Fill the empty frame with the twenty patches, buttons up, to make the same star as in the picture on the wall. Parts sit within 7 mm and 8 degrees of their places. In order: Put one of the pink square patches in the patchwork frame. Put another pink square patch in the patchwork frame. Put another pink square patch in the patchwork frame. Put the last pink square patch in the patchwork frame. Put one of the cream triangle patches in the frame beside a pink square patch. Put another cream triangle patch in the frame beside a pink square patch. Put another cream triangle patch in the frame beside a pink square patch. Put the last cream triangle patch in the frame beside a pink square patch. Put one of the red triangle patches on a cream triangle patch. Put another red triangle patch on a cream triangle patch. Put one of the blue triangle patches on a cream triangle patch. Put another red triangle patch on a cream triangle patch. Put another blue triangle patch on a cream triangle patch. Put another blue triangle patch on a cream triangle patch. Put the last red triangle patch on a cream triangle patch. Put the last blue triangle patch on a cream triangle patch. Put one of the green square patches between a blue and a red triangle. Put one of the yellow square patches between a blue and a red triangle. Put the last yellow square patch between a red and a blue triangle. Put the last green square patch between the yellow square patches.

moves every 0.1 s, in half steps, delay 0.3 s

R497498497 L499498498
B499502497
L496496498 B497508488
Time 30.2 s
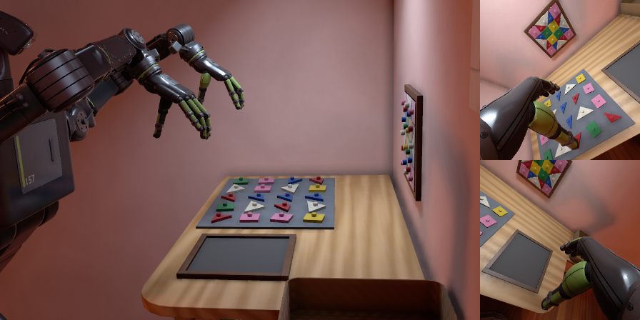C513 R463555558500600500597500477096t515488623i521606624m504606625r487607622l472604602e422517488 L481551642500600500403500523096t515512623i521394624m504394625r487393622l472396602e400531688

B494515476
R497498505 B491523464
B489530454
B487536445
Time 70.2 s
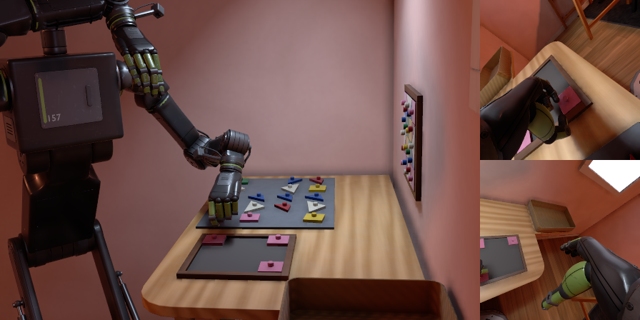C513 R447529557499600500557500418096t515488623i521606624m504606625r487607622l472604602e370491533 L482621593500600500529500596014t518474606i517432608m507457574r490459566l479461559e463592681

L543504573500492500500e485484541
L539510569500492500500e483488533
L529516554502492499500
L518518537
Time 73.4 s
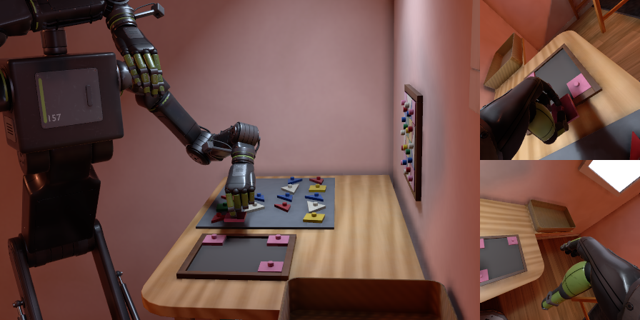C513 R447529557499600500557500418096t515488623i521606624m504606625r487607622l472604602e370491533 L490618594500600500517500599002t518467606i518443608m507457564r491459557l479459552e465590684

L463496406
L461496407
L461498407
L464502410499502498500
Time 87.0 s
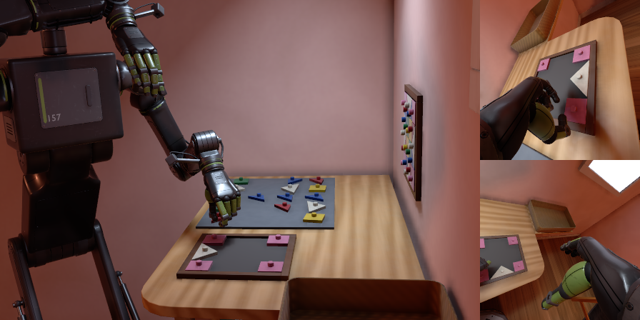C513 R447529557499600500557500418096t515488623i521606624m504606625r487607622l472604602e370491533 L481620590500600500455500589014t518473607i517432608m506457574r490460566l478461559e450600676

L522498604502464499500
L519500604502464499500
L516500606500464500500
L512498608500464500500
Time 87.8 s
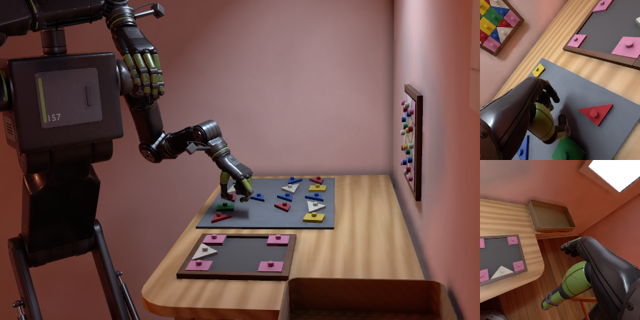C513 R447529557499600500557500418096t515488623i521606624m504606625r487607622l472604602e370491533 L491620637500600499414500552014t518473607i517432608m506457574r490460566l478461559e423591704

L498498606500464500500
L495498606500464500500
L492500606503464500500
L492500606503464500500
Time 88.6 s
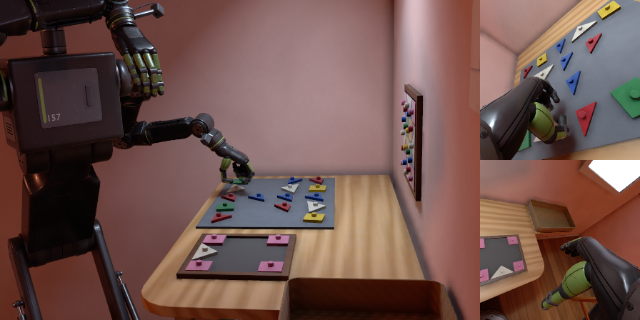C513 R446529557499600500557500418096t515488623i521606624m504606625r487607622l472604602e370491533 L491620684500600500400500499014t518473607i517432608m506457574r490460566l478461559e396579710

L496514524503492500500
L500504506
L500500497500500500500
L499498498
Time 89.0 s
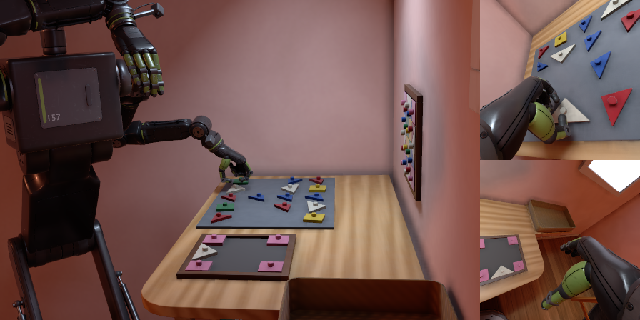C513 R446529557499600500557500418096t515488623i521606624m504606625r487607622l472604602e370491533 L490624698500600499401500483014t518473607i517432608m506457574r490460566l478461559e390577708

hold
hold
hold
L500498497
L502498496
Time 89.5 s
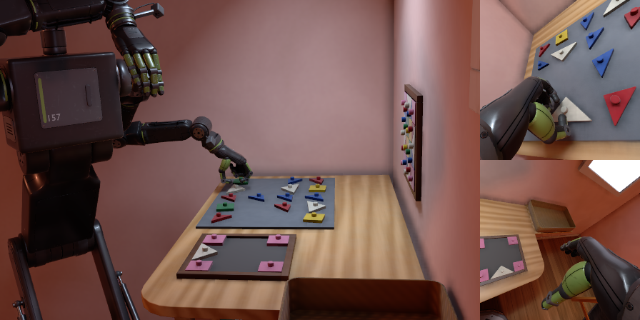C513 R446529557499600500557500418096t515488623i521606624m504606625r487607622l472604602e370491533 L490625699500600500402500483014t518473607i517432608m506457574r490460566l478461559e390577708

hold
hold
L500508497t500497500i500504500
L499518496t500495500i501505500
L499516496i501505500
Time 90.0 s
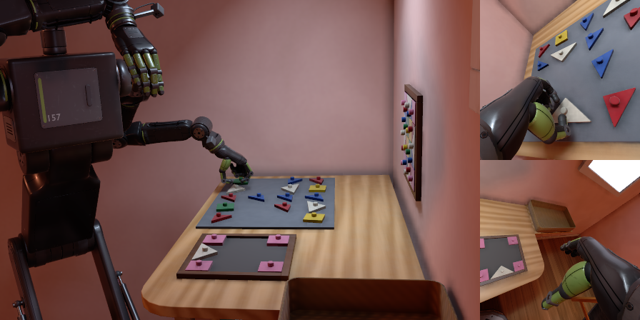C513 R446529557499600500557500418096t515488623i521606624m504606625r487607622l472604602e370491533 L490625698500600500402500483014t518473607i517432608m506457574r490460566l478461559e391578708

L500508497i501505500
L500502500i500505500
Lt500498500i500505500
Lt500497500i500505500
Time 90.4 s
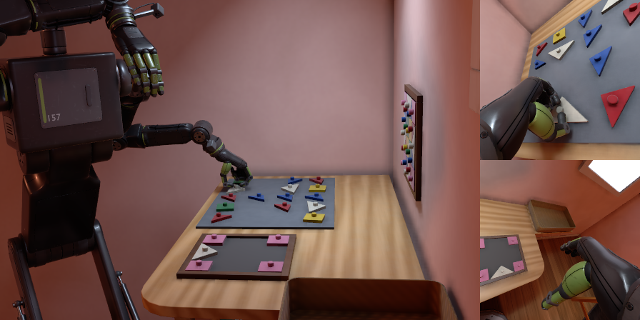C513 R446529557499600500557500418096t515488623i521606624m504606625r487607622l472604602e370491533 L490628698500600500402500483007t518469607i518438608m506457574r490460566l478461559e391579707

Lt500497500i501506500
Lt500500499i500502498
Lt500497497i501504496m500500497r500500498l501500498
L499490498i501504496r500500497
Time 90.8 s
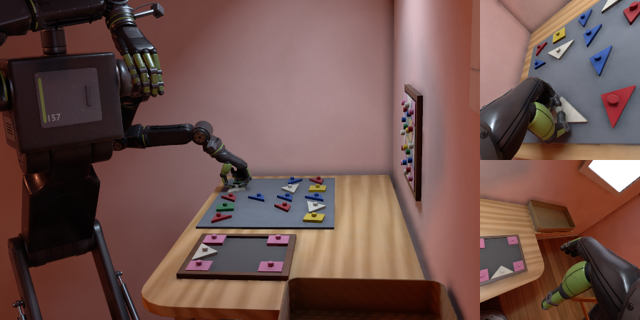C513 R446529557499600500557500418096t515488623i521606624m504606625r487607622l472604602e370491533 L491628698500600500402500483003t518467607i518442609m506457574r490460566l478461559e391579707

L499478496t500495498i501505498m500500497l501499497
L499466483500506500500t500497499m500500497r500500497
L501462467500512500500t500498499i500504498m500500497r500500497l500500498
L503464445500520500500m500500497l500500498
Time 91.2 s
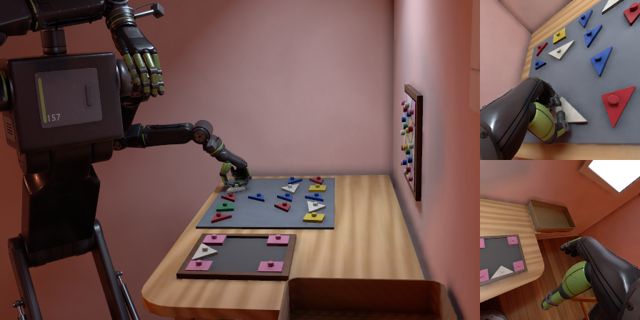C513 R446529557499600500557500418096t515488623i521606624m504606625r487607622l472604602e370491533 L490627698500600500402500483003t518467606i519442608m506457572r491460564l479461557e391579707

L504470421500528500500r499499498l500499498
L505480407500534500500l500499499
L506488401500536500500
L506494398500538500500
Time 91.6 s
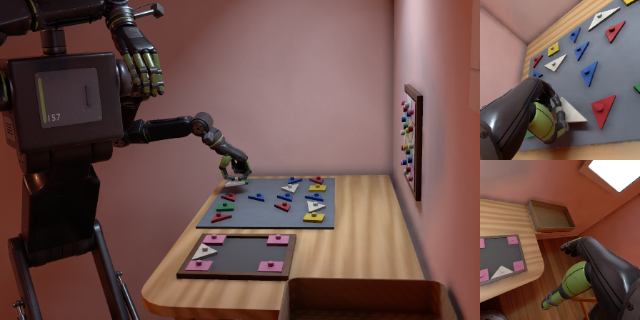C513 R446529557499600500557500418096t515488623i521606624m504606625r487607622l472604602e370491533 L491620689500600500400500494003t518467607i518442608m506457568r491460561l479460555e393577710

L506498398500538500500
L506498398497538500500
L505498397497538500500
L506498398500536500500
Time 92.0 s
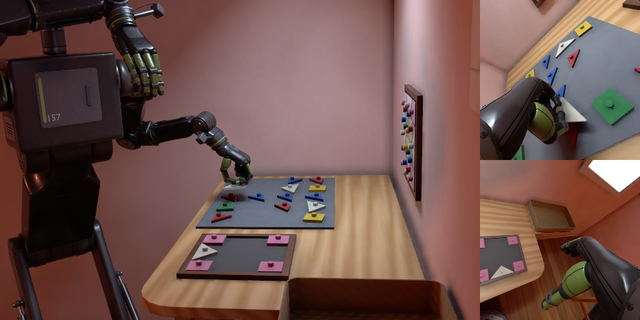C513 R446529557499600500557500418096t515488623i521606624m504606625r487607622l472604602e370491533 L492618667500600501403500522003t518467607i518442608m506457568r490459560l479459554e403580712

L505498400500536500500
L505498400498538501500
L505496400498538501500i501505497m500499499
L506496398499538498500t500497498m500499498r500499499l500500499
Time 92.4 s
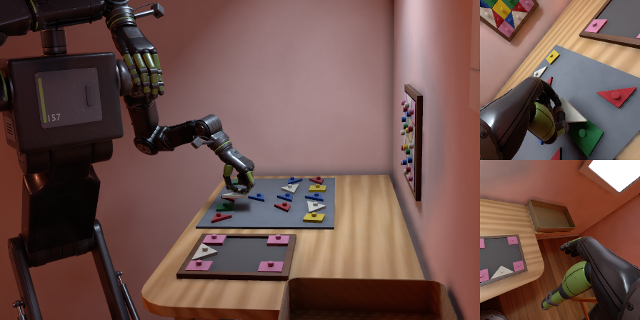C513 R447529557499600500557500418096t515488623i521606624m504606625r487607622l472604602e370491533 L494618645500600501413500549003t518467607i518442608m506457568r490459560l479459554e418585710

L505498397499538498500t500496498i501506497m500499498r500499498
L503498398498536501500m500500497r500499498l500499498
L503496401498536501500m500500498r500499498
L505496400497538500500m500500498r500499498l500499498
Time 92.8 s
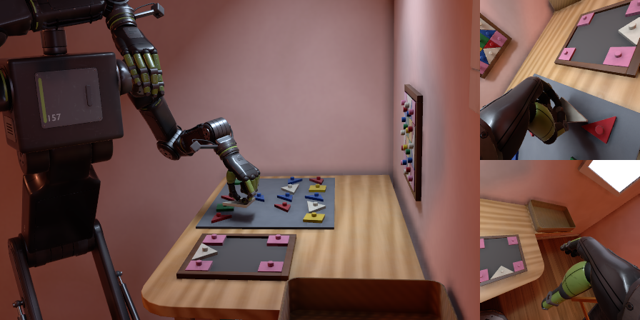C513 R447529557499600500557500418096t515488623i521606624m504606625r487607622l472604602e370491533 L495618622500600501431500572003t518467606i518442608m506456566r490458559l478459553e439589704

L505498400497538500500
L501502405497534500500
L502506415497530500500
L500514435497524500500
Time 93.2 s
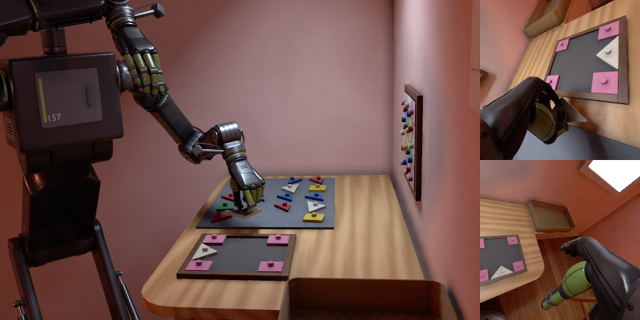C513 R447529557499600500557500418096t515488623i521606624m504606625r487607622l472604602e370491533 L497618600500600501454499589003t518467607i518442608m507456563r490457557l478458551e458590691

L498520457497516500500
L496520480498508501500
L496516495t500497498
L497510500t500498499i501504498m500500501r500500501l501501501
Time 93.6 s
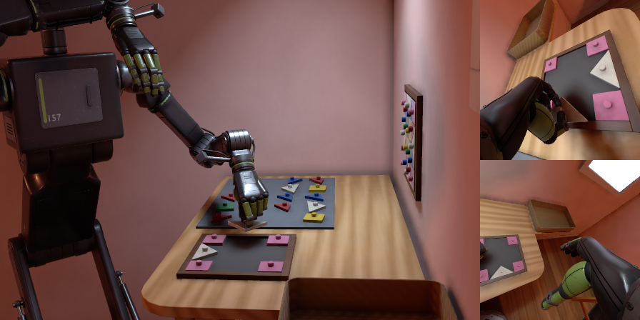C513 R447529557499600500557500418096t515488623i521606624m504606625r487607622l472604602e370491533 L498621583500600501473499596003t518467607i518442608m507455563r490457556l478458551e468590676

Lt500499499m500500503r500501502l501501502
Lr500501503l501501503
L498496501m500500503
hold
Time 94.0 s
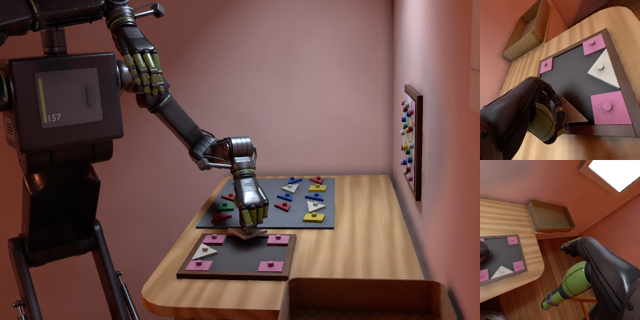C513 R447529557499600500557500418096t515488623i521606624m504606625r487607622l472604602e370491533 L498624582499600500475499597003t518467607i518442609m507456564r490457557l478459551e468591674

hold
L497496503
hold
hold
hold
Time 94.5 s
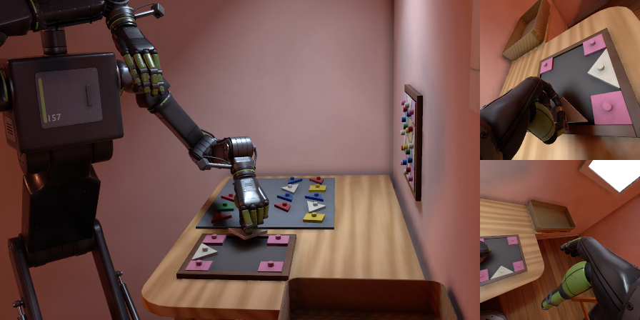C513 R447529557499600500557500418096t515488623i521606624m504606625r487607622l472604602e370491533 L498624582499600500475500597003t518467606i519442609m507456567r490458560l479459554e467591674

L497500500
L494504500499502498500
L494508500
L497508500
L498508501
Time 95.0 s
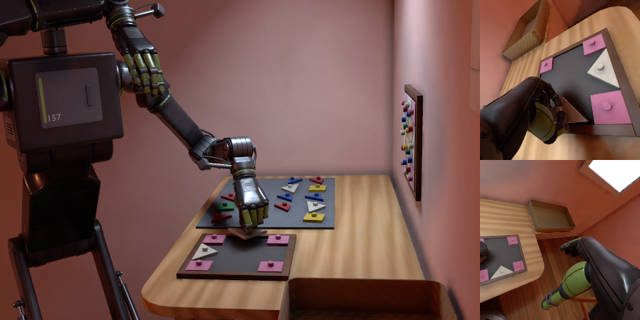C513 R447529557499600500557500418096t515488623i521606624m504606625r487607622l472604602e370491533 L498625582500600500475500597003t518467606i519442609m507456567r490458560l479459554e467591675

L497508503
L498508504
L498508504
L498506504
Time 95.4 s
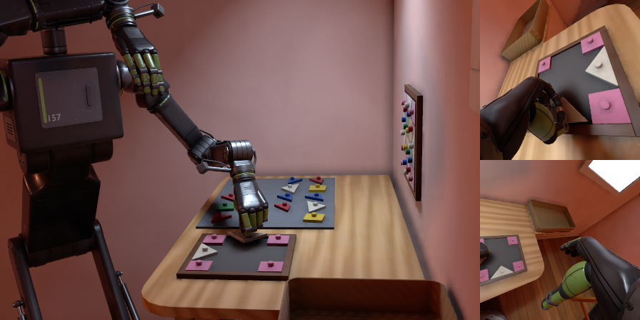C513 R447529557499600500557500418096t515488623i521606624m504606625r487607622l472604602e370491533 L497627582500600500476500597003t518467606i519442609m507456567r490458560l479459554e467592675

hold
hold
Li500503498r500500501l500500501
Lt500499500i500501500
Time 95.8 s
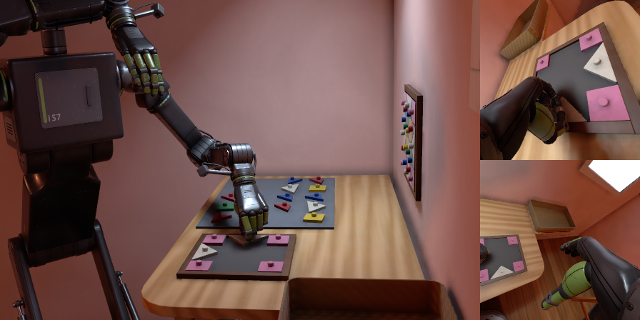C513 R447529557499600500557500418096t515488623i521606624m504606625r487607622l472604602e370491533 L497629583500600500476500597003t518467607i519442608m507456567r490458560l479459554e466592676

Lt500501500i500499500r500500499l500500499
Lt500504501i500497500r500500499l500500499
Lt500506501i500495500
Lt499508501i499490499m500501503r500500502l501501502
Lt499504499i499493499m500501505r500501505l501501504
Lt499501499m500501505
L497494500t500499499m500500504r500502503l500501503
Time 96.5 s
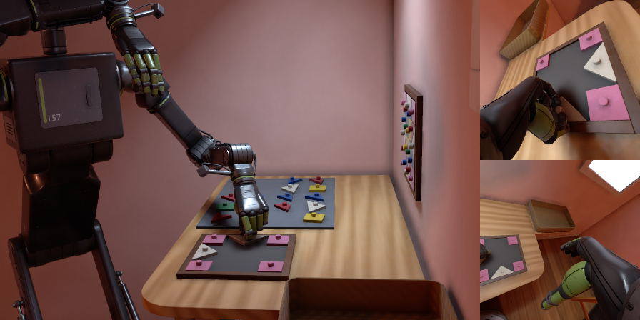C513 R447529557499600500557500418096t515488623i521606624m504606625r487607622l472604602e370491533 L497629583500600500476500597008t518471607i518439608m507456567r490458559l478459554e466592676

L497488500r500500502l500500502
L500480503r500500502
L504472515500502500500e506494508
L509466532l500500501
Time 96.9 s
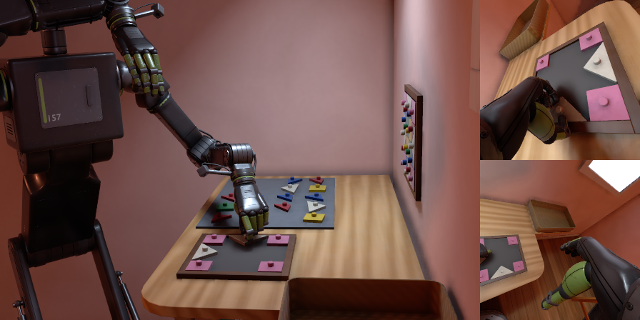C513 R447529557499600500557500418096t515488623i521606624m504606625r487607622l472604602e370491533 L497629583500600500476500597015t517474607i517433607m507457573r490460564l479461558e466592676

L516470557500504500500
L524476579500508500500
L530484592501510502500
L534490600501510502500e489460571
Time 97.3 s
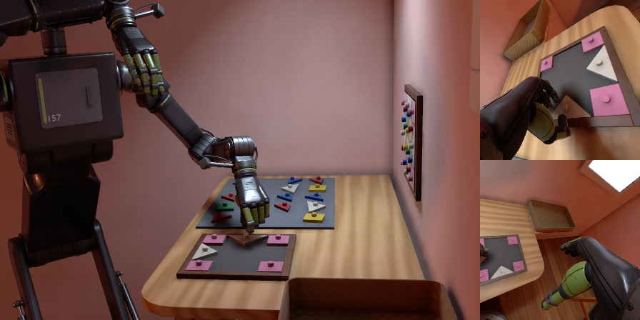C513 R447529557499600500557500418096t515488623i521606624m504606625r487607622l472604602e370491533 L499623586500600500477500597015t517474606i517432607m507457574r490460566l479461559e467590679

L535496604500510500500e480466566
L533498605500508500500e476470559
L534498602502508499500
L534498602502510499500
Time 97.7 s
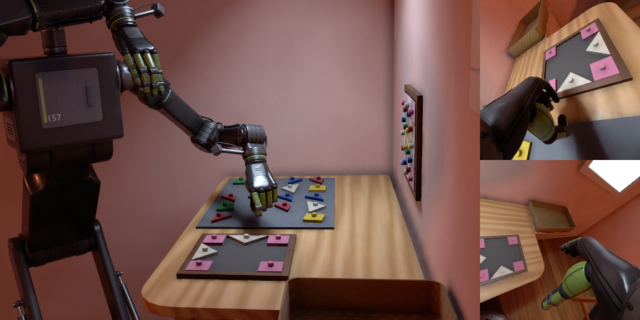C513 R447529557499600500557500418096t515488623i521606624m504606625r487607622l472604602e370491533 L505620605500600500484500599015t517474606i517432607m507457574r490460566l478461560e467581694

L534498602501510502500
L532498604501510502500
L532500604502510499500
L532500604502510499500
